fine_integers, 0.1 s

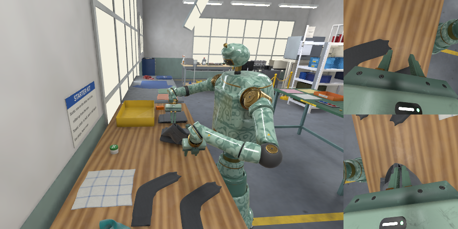R 413 -112 1011, 4 48 -88, 100 -7 1, 8. L 375 232 974, -2 -50 -87, -100 5 0, 44. Base. Camera 615 1046 1518, -15 -92 -36, -99 15 2
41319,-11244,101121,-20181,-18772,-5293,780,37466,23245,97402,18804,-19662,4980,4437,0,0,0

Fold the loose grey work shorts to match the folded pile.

41298,-9892,100439,-20899,-19454,-4196,394,37459,23245,97415,18801,-19660,4986,4437,-15,27,-1
